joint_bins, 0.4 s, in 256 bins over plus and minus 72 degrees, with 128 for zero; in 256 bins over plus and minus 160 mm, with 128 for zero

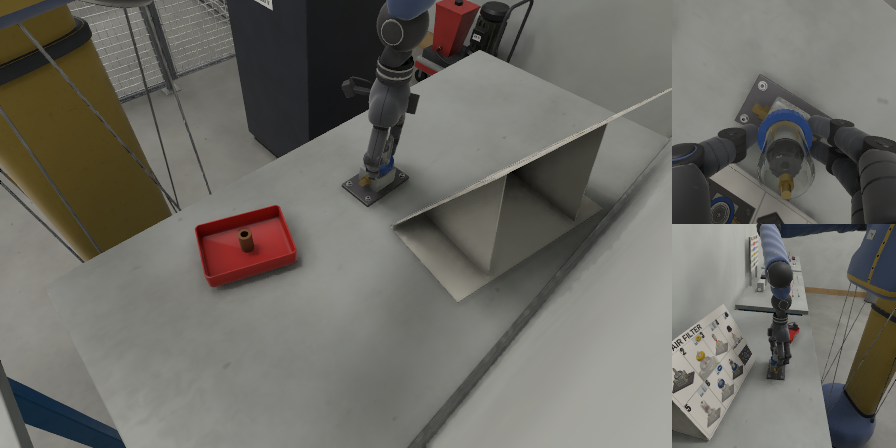R joints 82 1 -106 88 -74 -7 77, 660 195 73, -1 0 -100, -17 99 0, 53, tips 0 -39 176, 15 35 178, -15 39 179. Torso joints 898. Camera 854 -370 590, -28 56 -78, 87 49 4

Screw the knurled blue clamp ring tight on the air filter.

135 127 124 132 131 134 132 153 128 113 128 128 152 127 128 141 127 130
